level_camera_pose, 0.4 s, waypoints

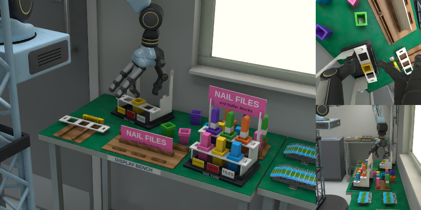R -26 687 1669, -5 100 0, -88 -5 -47, 51, tips 0 -38 176, 30 124 158, 0 36 178, -30 123 158. Camera 1605, 1 41 91, 100 -2 0
R494672667495600500412495453051t500500500i500500500m500500500r500500500

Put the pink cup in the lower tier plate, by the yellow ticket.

R522676638495600507400495498051i500501499r500501499
